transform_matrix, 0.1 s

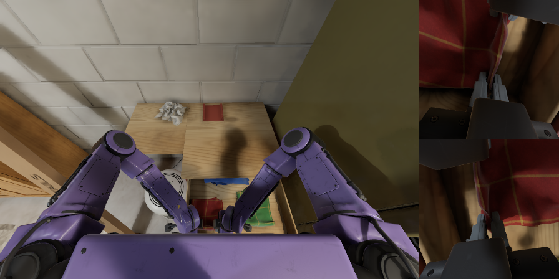R 170 -43 754, -6 22 -97, 100 0 -6, 12. L 170 68 755, -6 -6 -100, -100 0 6, 12. Base. Head 0 54. Camera 123 0 1529, 58 0 -81, 0 -100 0
right matrix: 0.014 0.998 -0.063 0.170 0.975 0.001 0.223 -0.043 0.223 -0.065 -0.973 0.754; gripper: 0.012
left matrix: 0.006 -0.998 -0.063 0.170 -0.998 -0.002 -0.057 0.068 0.057 0.063 -0.996 0.755; gripper: 0.012
base: 0.000 0.000 0.000
head: -0.001 0.949

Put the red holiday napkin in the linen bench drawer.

right matrix: 0.014 0.998 -0.064 0.166 0.973 0.001 0.229 -0.043 0.229 -0.066 -0.971 0.754; gripper: 0.024
left matrix: 0.006 -0.997 -0.072 0.167 -0.998 -0.002 -0.057 0.069 0.057 0.072 -0.996 0.756; gripper: 0.024
base: 0.000 0.000 0.001
head: -0.001 0.946
